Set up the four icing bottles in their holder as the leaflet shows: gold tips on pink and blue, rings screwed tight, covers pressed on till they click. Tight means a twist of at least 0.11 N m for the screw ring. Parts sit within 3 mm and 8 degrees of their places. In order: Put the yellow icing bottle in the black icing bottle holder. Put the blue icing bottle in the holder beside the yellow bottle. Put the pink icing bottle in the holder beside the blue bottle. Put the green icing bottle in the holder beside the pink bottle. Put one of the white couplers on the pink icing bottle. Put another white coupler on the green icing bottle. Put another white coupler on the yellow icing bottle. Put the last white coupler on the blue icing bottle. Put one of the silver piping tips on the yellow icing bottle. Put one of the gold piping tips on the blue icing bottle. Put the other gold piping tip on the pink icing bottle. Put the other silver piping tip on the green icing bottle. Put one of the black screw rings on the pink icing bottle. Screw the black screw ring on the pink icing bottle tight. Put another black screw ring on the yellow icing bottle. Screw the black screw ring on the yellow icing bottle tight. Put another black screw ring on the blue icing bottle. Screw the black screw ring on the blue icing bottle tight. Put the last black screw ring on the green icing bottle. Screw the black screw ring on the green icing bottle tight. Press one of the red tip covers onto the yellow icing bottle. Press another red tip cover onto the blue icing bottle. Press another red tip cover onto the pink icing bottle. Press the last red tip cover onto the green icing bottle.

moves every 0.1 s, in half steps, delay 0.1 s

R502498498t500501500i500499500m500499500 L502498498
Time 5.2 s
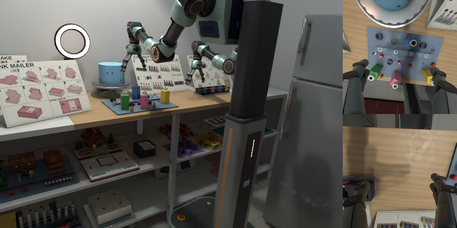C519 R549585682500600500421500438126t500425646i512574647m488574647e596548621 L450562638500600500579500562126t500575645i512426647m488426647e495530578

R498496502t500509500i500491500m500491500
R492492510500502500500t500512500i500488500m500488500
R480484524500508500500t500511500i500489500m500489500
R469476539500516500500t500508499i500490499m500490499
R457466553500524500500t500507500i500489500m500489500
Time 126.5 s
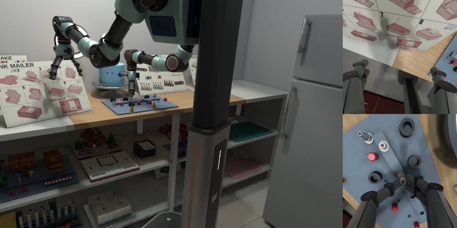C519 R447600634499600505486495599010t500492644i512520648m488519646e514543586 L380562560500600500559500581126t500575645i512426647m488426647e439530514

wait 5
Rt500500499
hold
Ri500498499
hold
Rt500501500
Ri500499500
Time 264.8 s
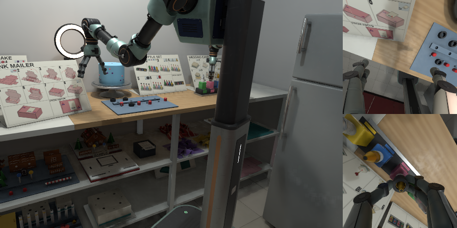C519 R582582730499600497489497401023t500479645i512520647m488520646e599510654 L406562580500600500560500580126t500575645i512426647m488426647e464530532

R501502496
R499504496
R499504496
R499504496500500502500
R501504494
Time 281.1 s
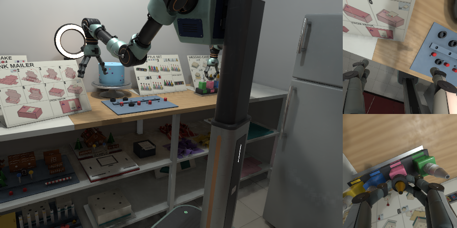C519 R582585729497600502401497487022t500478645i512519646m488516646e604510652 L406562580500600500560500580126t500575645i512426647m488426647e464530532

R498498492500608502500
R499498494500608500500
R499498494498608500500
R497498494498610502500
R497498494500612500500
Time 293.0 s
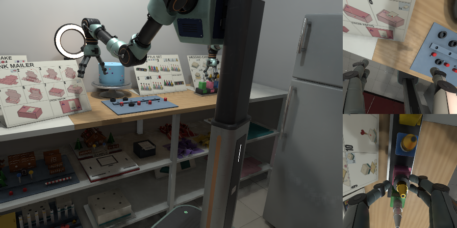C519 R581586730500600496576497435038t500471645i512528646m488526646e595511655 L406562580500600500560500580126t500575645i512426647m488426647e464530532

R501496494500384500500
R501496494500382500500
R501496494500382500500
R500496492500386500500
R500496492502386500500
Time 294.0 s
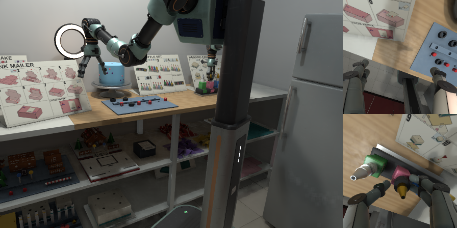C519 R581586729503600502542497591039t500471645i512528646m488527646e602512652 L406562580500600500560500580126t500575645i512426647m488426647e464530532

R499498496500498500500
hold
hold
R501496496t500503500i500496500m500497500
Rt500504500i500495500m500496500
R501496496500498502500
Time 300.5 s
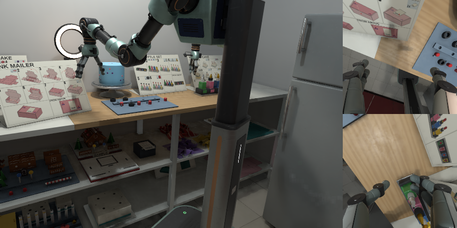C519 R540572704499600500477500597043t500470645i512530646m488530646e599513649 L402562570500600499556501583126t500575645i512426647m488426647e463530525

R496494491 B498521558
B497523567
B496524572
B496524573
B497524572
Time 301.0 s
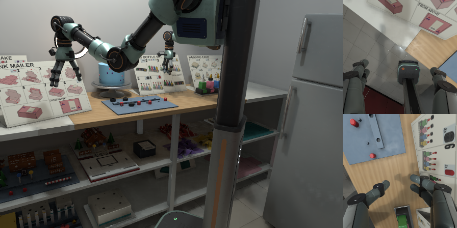C519 R491572684500600500454500589043t500470645i512530646m488530646e562513646 L391562519500600500533500594126t500575645i512426647m488426647e461530491

B497523568
B497521561
B498517550
B499512537
B499508524
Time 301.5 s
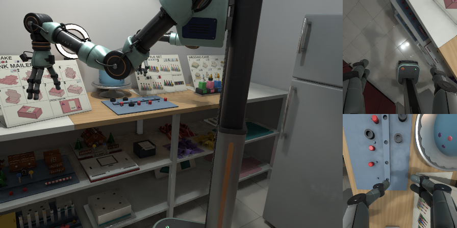C519 R458572659500600500437500578043t500470645i512530646m488530646e537513638 L392562478500600500514500599126t500575645i512426647m488426647e466530468

hold
hold
hold
hold
hold
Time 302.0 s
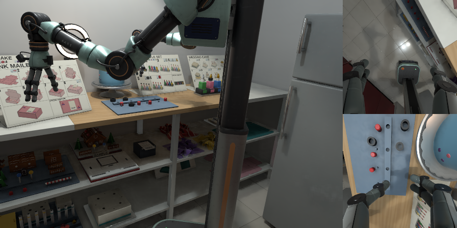C519 R454572657500600500435500576043t500470645i512530646m488530646e531513635 L393562474500600500512500599126t500575645i512426647m488426647e467530462

hold
hold
hold
hold
hold
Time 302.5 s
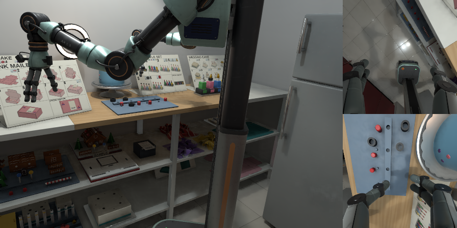C519 R454572656500600500435500576043t500470645i512530646m488530646e531513635 L393562474500600500512500599126t500575645i512426647m488426647e467530462

R498506490500498500500
R492516481500492500500
R487528474500472500500
R480536469500452500500
R478542461500434502500
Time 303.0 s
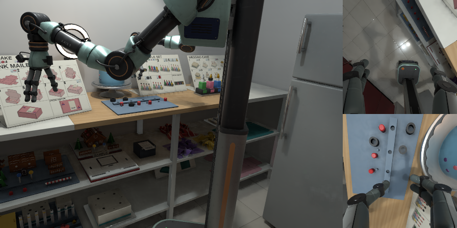C519 R451578652500600499422500562043t500470645i512530646m488530646e528520630 L393562474500600500512500599126t500575645i512426647m488426647e467530462

R479546457500422502500
R483544452500416502500
R485540452500416502500
R482538459502420502500
R476538470502426502500
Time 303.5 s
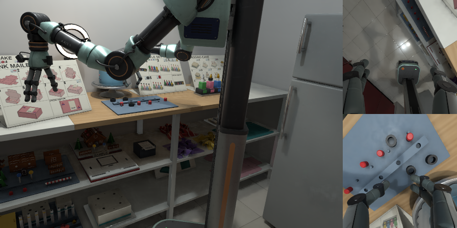C519 R446589642499600499400499500043t500470645i512530646m488530646e524529622 L393562474500600500512500599126t500575645i512426647m488426647e467530462

R468536492500426502500
R463532509500428502500
R468530514500436502500
R480528512500450502500
R491520508502464502500
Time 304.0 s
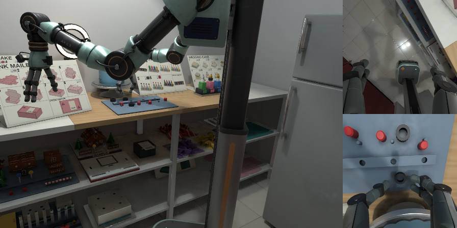C519 R437600642499600498422498437043t500470645i512530646m488530646e511533613 L393562474500600500512500599126t500575645i512426647m488426647e467530462

R498512502502476502500
R502504498500486500500
R502500498500494500500
hold
R502500498
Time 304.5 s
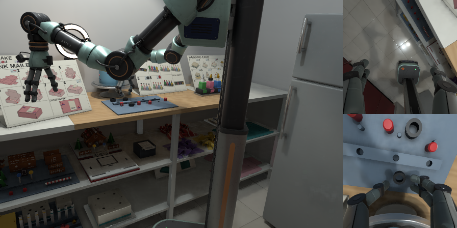C519 R436602643499600498430498428043t500470645i512530646m488530646e510533612 L393562474500600500512500599126t500575645i512426647m488426647e467530462

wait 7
R502498500
hold
hold
R502496498
hold
R502498498
R504510499
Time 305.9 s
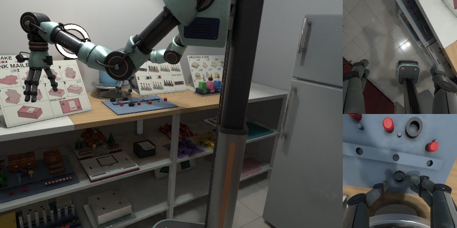C519 R436603643499600498430498428043t500470645i512530646m488530646e510533612 L393562474500600500512500599126t500575645i512426647m488426647e467530462

R506522499
R506528499
R502528498
R502518498
R502508498
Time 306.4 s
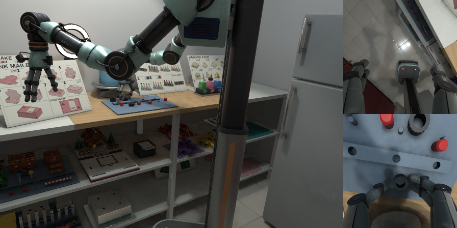C519 R436609643499600498430498428043t500470645i512530646m488530646e508533611 L393562474500600500512500599126t500575645i512426647m488426647e467530462

hold
hold
hold
R502498498502498500500t500505500i500496500m500495500
hold
Ri500496500m500495500
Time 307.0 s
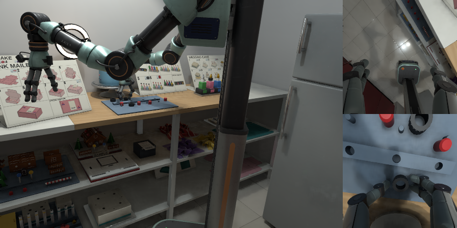C519 R436610643499600499431499428039t500472645i512528646m488528646e508533610 L393562474500600500512500599126t500575645i512426647m488426647e467530462

Rt500505500i500496500m500495500
Rt500505500i500496500m500495500
Ri500496500m500495500
Rt500505500i500496500m500495500
R504494499t500499500i500496501m500501500
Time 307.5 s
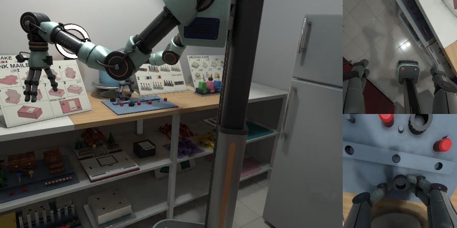C519 R436610643499600499431499428027t500478646i512522646m488521647e508533610 L393562474500600500512500599126t500575645i512426647m488426647e467530462

R504484499t500499500m500501500
R504468497t500508498i500496499m500493498
R506440499500494500500t500517494i500491496m500487496
R511420502500484500500t500515495i500493497m500489497
R515414505500458500500t500514495i500491497m500489497
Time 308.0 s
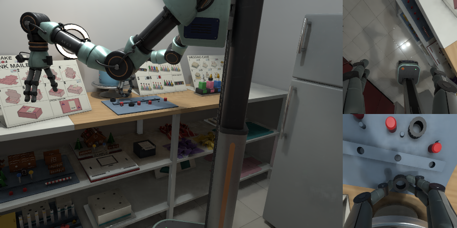C519 R437599643499600499435499424024t500480645i512521646m488521646e512532614 L393562474500600500512500599126t500575645i512426647m488426647e467530462

R518416507500432500500t500515494i500489496m500487496
R516420507502420500500t500517493i500487495m500485495
R514418509502412500500t500519492i500486495m500484494
R514418509500412498500t500520491i500485495m500483494
R514420508500416498500
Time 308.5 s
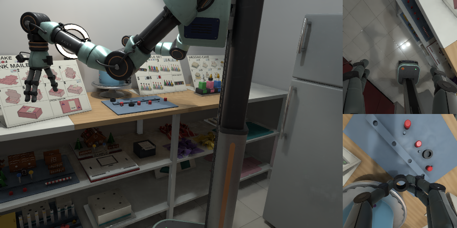C519 R441577646499600500503500400023t500480645i512520646m488520646e518526623 L393562474500600500512500599126t500575645i512426647m488426647e467530462

R512430508502426500500
R511442506502440500500
R509458502500456500500
R506472501500472500500t500514495i500490497m500488496
R504484499500486500500t500513495
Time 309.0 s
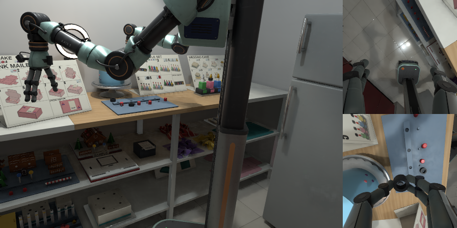C519 R443564648499600500549501413023t500481645i512520646m488520646e520520629 L393562474500600500512500599126t500575645i512426647m488426647e467530462

R504490499500494500500
hold
R502496498500498500500
R502498498
hold
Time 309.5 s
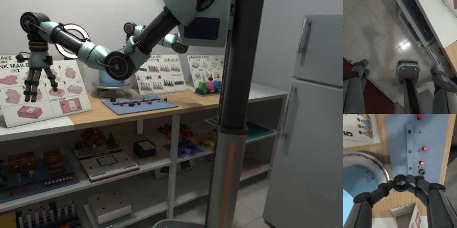C519 R443563648500600500554500416023t500480645i512520646m488520646e520519629 L393562474500600500512500599126t500575645i512426647m488426647e467530462

hold
hold
B500498497
B498492489
B495483477
B493474464
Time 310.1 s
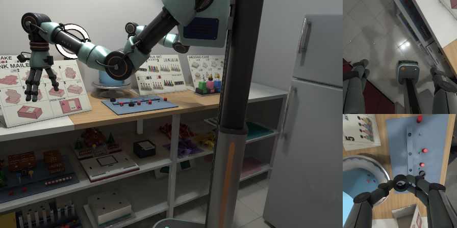C519 R446563651500600501552501414023t500480645i512520646m488520646e522519631 L393562478500600500514500599126t500575645i512426647m488426647e467530465

B491465453
B488458443
B486453435
B485449429
B484446424
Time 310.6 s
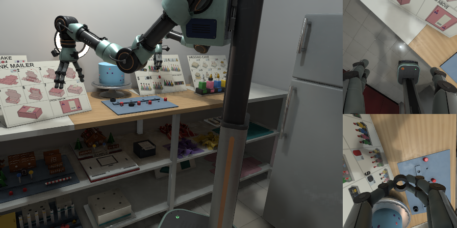C519 R488563689500600500533500406023t500480645i512520646m488520646e554519651 L400562530500600500534500594126t500575645i512426647m488426647e470530498

B483445423
B483445422
B483446425
B485450431
B486454436
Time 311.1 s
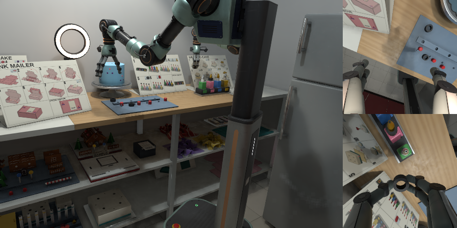C519 R556563725499600500506500400023t500480645i512520646m488520646e609519670 L428562597500600499559500581126t500575645i512426647m488426647e485530546

B489462445
B491468455
B494476466
B496485478
hold
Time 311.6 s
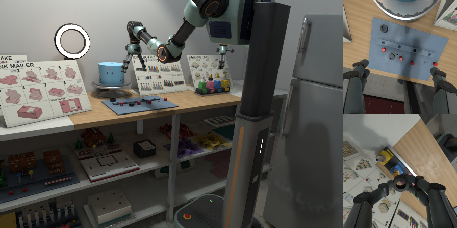C519 R603563736499600500488500401023t500480645i512520646m488520646e650519673 L454561633500600500572501569126t500575645i512426647m488426647e503530577

hold
hold
hold
hold
hold
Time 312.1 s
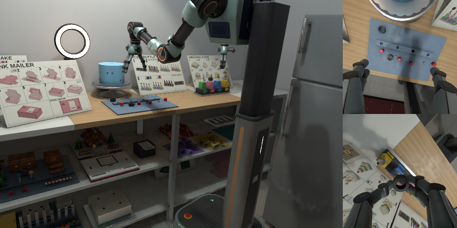C519 R602563736500600501488501401023t500480645i512520646m488520646e650519673 L453562633500600500572500569126t500575645i512426647m488426647e503530577

hold
hold
hold
hold
R505500505
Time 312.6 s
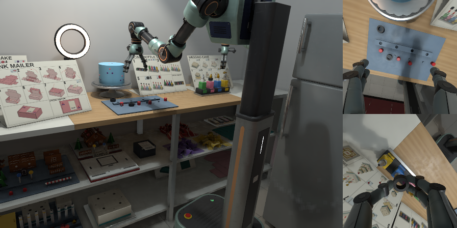C519 R603563736500600500488500401023t500480645i512520646m488520646e650519673 L454562633500600500572500569126t500575645i512426647m488426647e504530577

R512504518498496500500
R519508535496492503500
R521510547497488505500
R522510549497486505500
R518508541496486503500t500514495i500488496m500487496
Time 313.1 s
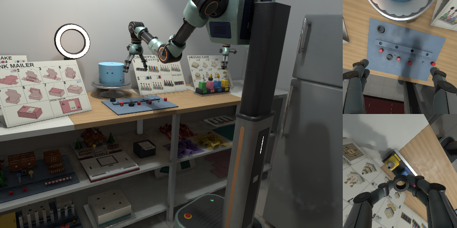C519 R607565745497600497495497400023t500480645i512520646m488520646e646518676 L454562634500600500572500569126t500575645i512426647m488426647e504530577

R513510526498490502500t500516494i500487495m500485495
R508512511498494502500t500518492i500485494m500484494 L501498496
R504510501500496500500t500516494i500487495m500486495
R502504498t500513495i500490496m500488496
hold
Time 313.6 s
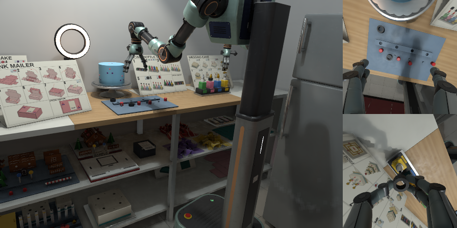C519 R609569751496600495502495400023t500480645i512520646m488520646e640516679 L454562633500600500572500569126t500575645i512426647m488426647e504530577

hold
R499498496i500490497
hold
hold
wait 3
R509502496500500502500
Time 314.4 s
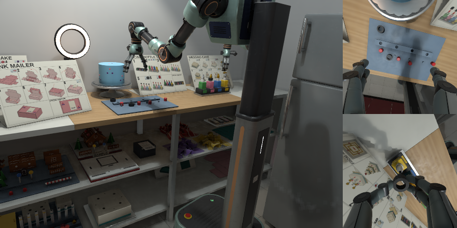C519 R609569751496600495502495400023t500480645i512520646m488520646e640517679 L454562633500600500572500569126t500575645i512426647m488426647e504530577

R515510495501500504500
R519518494501500504500
R520524496
R511530496500500502500
R503530495
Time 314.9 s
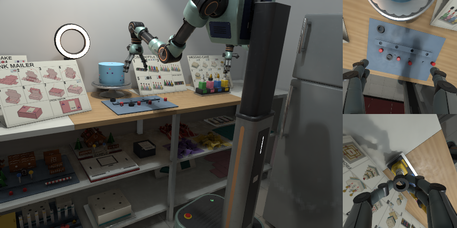C519 R614574750494600495502495400023t500480645i512520646m488520646e643517678 L454562633500600500572500569126t500575645i512426647m488426647e504530577

R499526496
R499522496502500500500
R499512496
R501504496
hold
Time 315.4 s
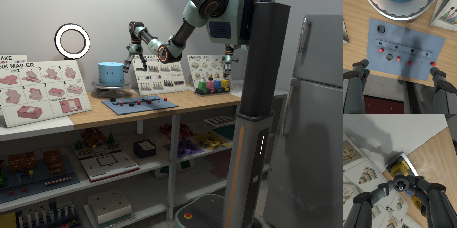C519 R613581750493600496502496400023t500480645i512520646m488520646e642519677 L454562634500600500572500569126t500575645i512426647m488426647e504530577

hold
R499498496
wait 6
R502498498
R500502498
R499502496
R499502496
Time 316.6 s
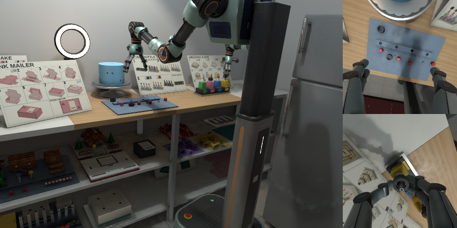C519 R613582750493600496502496400023t500480645i512520646m488520646e642519677 L454562634500600500572500569126t500575645i512426647m488426647e504530577

R501502496
R501504496
hold
R499500496
R499500496
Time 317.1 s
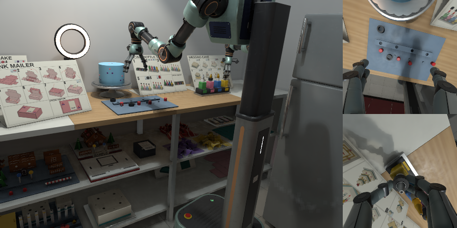C519 R614583750493600496502496400023t500480645i512520646m488520646e641519677 L454562633500600500572500569126t500575645i512426647m488426647e504530577

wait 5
R501498496
hold
hold
R503498495500526498500t500517494i500487496m500486495
R503498495500554498500m500485495
R503498493500580500500t500518493
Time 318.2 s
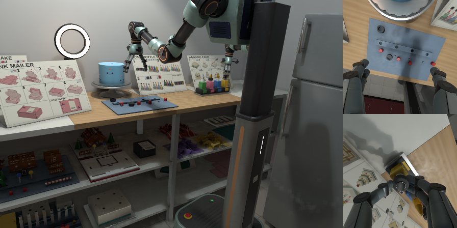C519 R614583750493600496495496400023t500480645i512520646m488520646e642519676 L454562633500600500572500569126t500575645i512426647m488426647e504530577

R503498493500596502500t500522491i500484494m500482493
R503498493500602500500t500524489i500482493m500480492
R501498494500604500500t500525488i500481492m500479491
R499498494500606500500
R499498494500608500500m500479492
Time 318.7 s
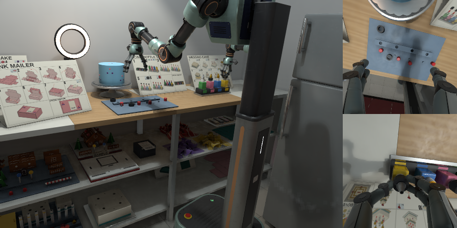C519 R614583750493600503415496447022t500480645i512520645m488520646e647520673 L454562633500600500572500569126t500575645i512426647m488426647e504530577

R499498494500608500500
R498498492500608500500
R498498492500612500500
R499498494500612500500
R497498494500612500500
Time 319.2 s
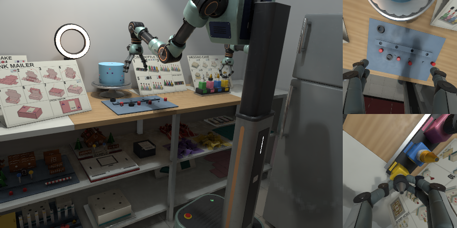C519 R614583749498600507406496534022t500480645i512520645m488520646e648522672 L454562633500600500572500569126t500575645i512426647m488426647e504530577

R497498496500614500500
R497498496500614500500
R497498496500618500500
R497498496500618500500
R498498498500618500500
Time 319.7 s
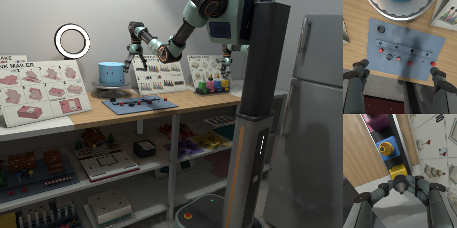C519 R613584749505600505484496599022t500480645i512520645m488520646e643523673 L454562634500600500572500569126t500575645i512426647m488426647e504530577

R498498498502616500500
R498498498500616500500
R500498498500616500500
R500498500500620500500
R500498500500616500500
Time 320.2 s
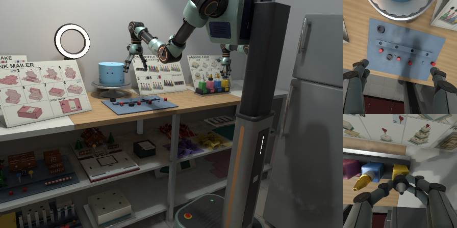C519 R613584749507600497580496560022t500480645i512520645m488520646e637522676 L454562633500600500572500569126t500575645i512426647m488426647e504530577

R502498498500618500500
R502498498500614500500
R502498500500618500500
R504498499500610500500
R504498497500586500500
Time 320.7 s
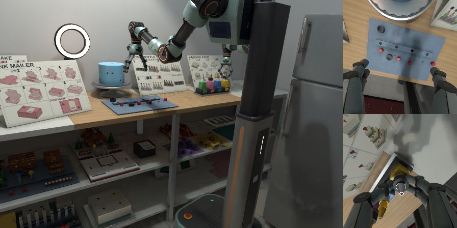C519 R613584750501600492591496458022t500480645i512520645m488520646e635519678 L454562633500600500572500569126t500575645i512426647m488426647e504530577

R503498495500560500500t500524489i500482493
R501498496502538500500t500523490i500483494m500480493
R501498496502518500500t500525488i500481493m500479492
R501498496500508500500t500522491i500484495m500482494
Rt500518493i500487496m500484495
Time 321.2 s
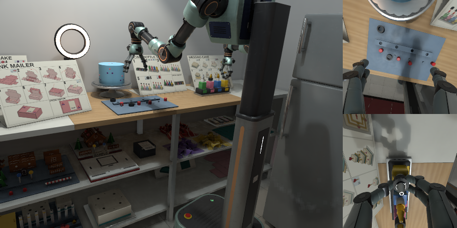C519 R613584750497600493558496419022t500480645i512520645m488520646e638519678 L454562633500600500572500569126t500575645i512426647m488426647e504530577

hold
Rt500519492i500485495m500483494
Rt500513495i500490497m500488496
R501498496500498500500t500503499i500498499m500497499
Rt500499500i500501500m500501500
Rt500498500i500503500m500503500
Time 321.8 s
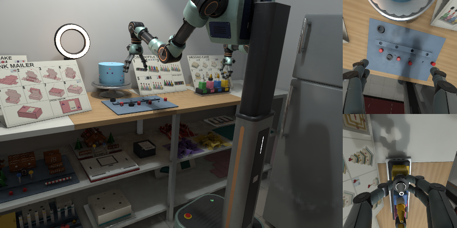C519 R613584750497600493558496419024t500479645i512520646m488520646e637519678 L454562633500600500572500569126t500575645i512426647m488426647e504530577

R499498496t500497500i500504500m500504500
Rt500495500i500506500m500506500
R499496496500494500500t500494500i500505501
R499496496500472500500i500503501
R499496496500448500500t500498500
R497496496502420500500
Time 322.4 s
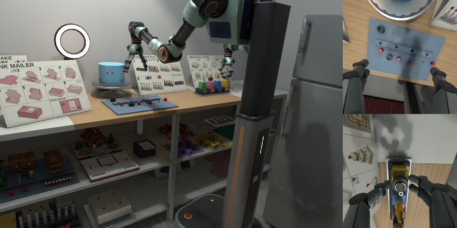C519 R613584750498600492569496428038t500471645i512527646m488527646e636519678 L454562634500600500572500569126t500575645i512426647m488426647e504530577

R497496496502400500500
R497496494500390500500
R499496494500390500500
R499496494500388500500
R500498492500388500500
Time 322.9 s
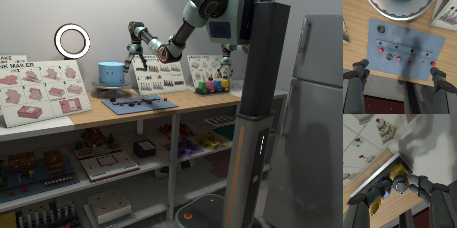C519 R613584750504600494600496503039t500471645i512527647m488527646e635520677 L454562634500600500572500569126t500575645i512426647m488426647e504530577

R500498492500390500500
R501498494500388500500
R501496494500388500500
R503496493500388500500
R503498495500390500500
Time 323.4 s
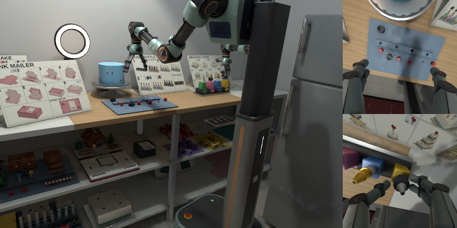C519 R613584749508600501540496592039t500471645i512527647m488527646e640523674 L454562633500600500572500569126t500575645i512426647m488426647e504530577

R503498495500388502500
R503496495500388502500
R504496497500388500500
R504496497500390500500
R504498497500388500500
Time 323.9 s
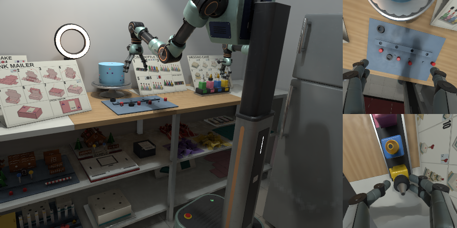C519 R614584749503600507451496587039t500471645i512527647m488527646e645523672 L454562633500600500572500569126t500575645i512426647m488426647e504530577

R504498497500388500500
R502496500500388500500
R502496500500390500500
R502498500500394500500
R500498500502396500500
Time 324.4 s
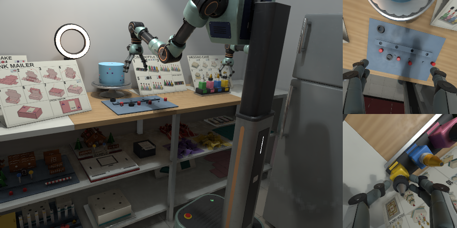C519 R614584749496600506400496502039t500471645i512527647m488527646e648521672 L454562633500600500572500569126t500575645i512426647m488426647e504530577

R500496500502394500500
R500496498500394500500
R500498498500392500500
R498498498500394500500
R498496498500398500500
